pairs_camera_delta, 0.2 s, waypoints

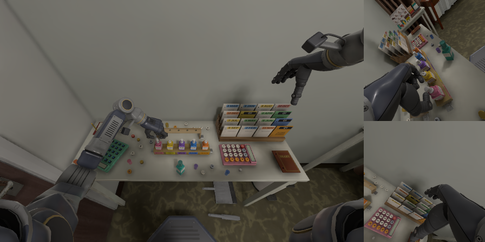R 342 -104 440, 0 67 74, 0 -74 67, 96, tips 15 -12 123, 21 106 124, 4 106 125, -13 107 122, -28 104 102. L -127 91 686, 0 67 74, -100 -2 2, 14, tips 17 -26 107, 17 -67 108, 7 -44 74, -10 -40 66, -21 -39 59. Base. Head 0 48. Camera 693, 0 -67 -74

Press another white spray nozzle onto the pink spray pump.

R: position x=+0 y=+0 z=+0 rotation rx=+0.0 ry=-0.1 rz=+0.0 | L: position x=+2 y=-1 z=-1 rotation rx=+0.4 ry=+9.4 rz=+9.7 grip=+1 thumb thumb_x=+0 thumb_y=+0 thumb_z=+0 index index_x=+0 index_y=+0 index_z=+0 middle middle_x=+0 middle_y=+0 middle_z=+0 ring ring_x=+0 ring_y=+0 ring_z=+0 little little_x=+0 little_y=+0 little_z=+0 | base forward=+0 left=+0 turn_left=+0.0 | head pan=-0.1 tilt=+0.0
